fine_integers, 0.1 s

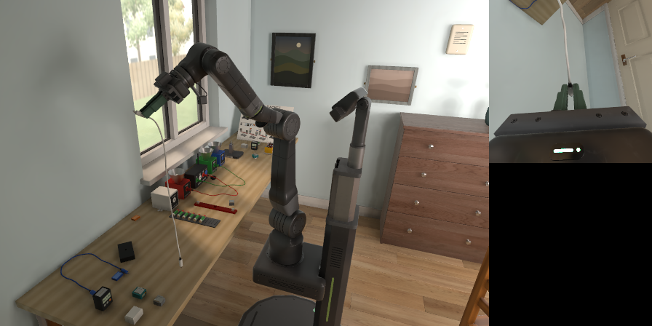R 380 429 645, 48 65 -59, -81 58 -2, 10. Base. Camera -171 1144 870, 32 -86 -40, -94 -35 1
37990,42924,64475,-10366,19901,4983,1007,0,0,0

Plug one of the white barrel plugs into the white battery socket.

38218,42340,64413,-10260,19956,4854,0,0,1,0
